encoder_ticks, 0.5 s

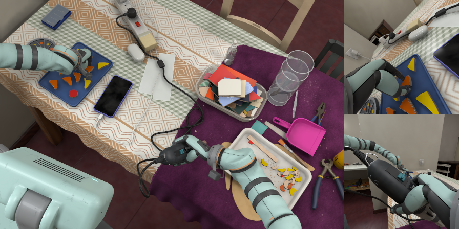R joints 97 59 -99 97 -13 50 115, 449 -24 152, -61 48 -63, 45 87 22, 14, tips 9 14 106, 16 45 102, 4 36 93. L joints 69 88 -80 104 61 -55 95, 547 424 24, 0 0 -100, -93 -38 0, 7, tips 13 -25 105, 13 -53 106, 5 -37 57. Torso joints 171. Base. Camera 126 -202 1155, 38 23 -90, 63 -77 7
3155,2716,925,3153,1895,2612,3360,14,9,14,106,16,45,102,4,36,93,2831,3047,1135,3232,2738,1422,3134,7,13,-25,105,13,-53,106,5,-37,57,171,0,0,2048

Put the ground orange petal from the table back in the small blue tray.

3158,2717,924,3154,1894,2611,3362,0,11,30,105,17,30,95,5,29,87,2820,3036,1134,3224,2721,1429,3142,0,13,-31,104,14,-47,104,5,-37,57,171,0,0,2048
